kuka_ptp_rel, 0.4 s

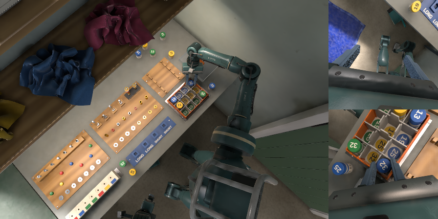R joints 47 89 -61 81 -60 94 -123, 315 -494 58, -21 50 -84, 92 38 0, 35. L joints 113 59 -85 135 117 -99 78, 288 198 231, 0 -1 -100, 0 -100 1, 110. Torso joints 277. Base. Camera 292 -33 1239, 9 -21 -97, -93 -38 0

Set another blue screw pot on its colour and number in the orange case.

R: PTP_REL {A1 -0.01, A2 -0.08, A3 -0.01, A4 -0.16, A5 0.06, A6 0.09, A7 -0.12}
R: GRIP(49.9)
